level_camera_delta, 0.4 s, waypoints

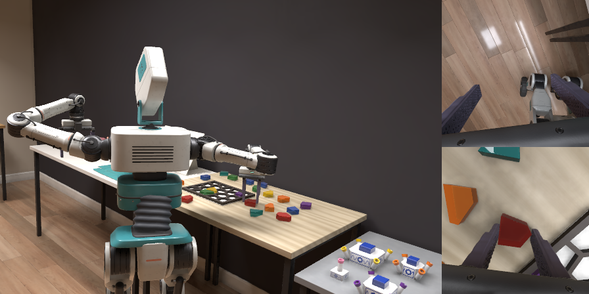R 185 629 1891, 0 100 0, -98 0 18, 57. L -672 429 1852, 0 100 0, 87 0 50, 128. Base. Camera 656, 1 19 98, 100 -5 0

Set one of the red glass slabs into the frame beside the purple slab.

R498462503500495500492 L500500500 B500500500
